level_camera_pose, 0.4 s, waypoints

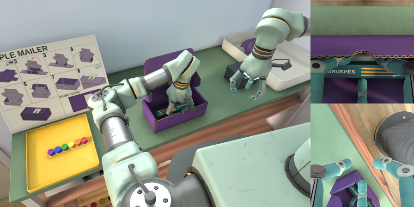R 323 488 526, 0 100 0, -58 0 -81, 45, tips 0 -31 147, 26 15 147, -26 15 147. L 86 620 557, -5 99 9, -58 4 -81, 53, tips 0 35 146, 29 -15 145, -31 -17 147. Base. Camera 665, 0 73 69, 100 0 0
R581622382500600500442500419045t500500500i500500500m500500500 L522655389495599509442504419053t500500500i500500500m500500500 B500500500

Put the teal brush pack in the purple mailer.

Rm500499500 L522652389495599509441505419055t500499500i504498502m499500500 B501500500
